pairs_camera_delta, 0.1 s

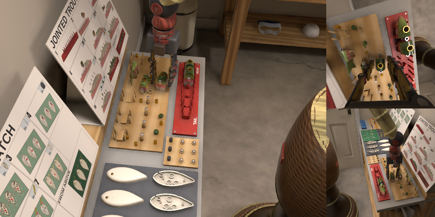R -2 -107 1135, -2 65 76, 96 24 -18, 44. Base. Camera 852, 2 -65 -76

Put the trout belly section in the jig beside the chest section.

position x=+0 y=+0 z=+0 grip=-23 | base forward=+0 left=+0 turn_left=+0.0
